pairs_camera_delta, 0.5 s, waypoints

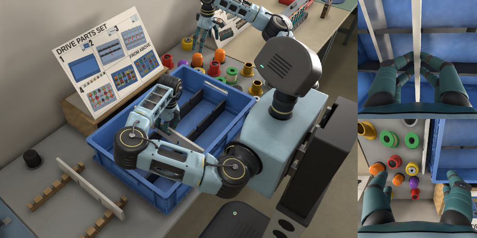R 120 -348 1371, 1 69 73, -62 57 -54, 112, tips 19 -66 131, 19 66 131, -19 66 131, -19 -66 131. L -46 39 1196, -7 70 71, 64 -52 57, 3, tips 19 10 130, 19 -10 131, -19 -9 131, -19 11 131. Base. Camera 1021, 0 -68 -73

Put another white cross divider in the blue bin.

R: position x=+0 y=+0 z=+0 thumb thumb_x=+0 thumb_y=+0 thumb_z=+0 index index_x=+0 index_y=+0 index_z=+0 middle middle_x=+0 middle_y=+0 middle_z=+0 ring ring_x=+0 ring_y=+0 ring_z=+0 | L: position x=+1 y=+21 z=+21 rotation rx=+0.3 ry=-0.2 rz=+0.2 grip=-3 thumb thumb_x=+0 thumb_y=-18 thumb_z=-9 index index_x=+0 index_y=+31 index_z=-20 middle middle_x=+0 middle_y=+32 middle_z=-21 ring ring_x=+0 ring_y=-31 ring_z=-19 | base forward=+0 left=+0 turn_left=+0.0
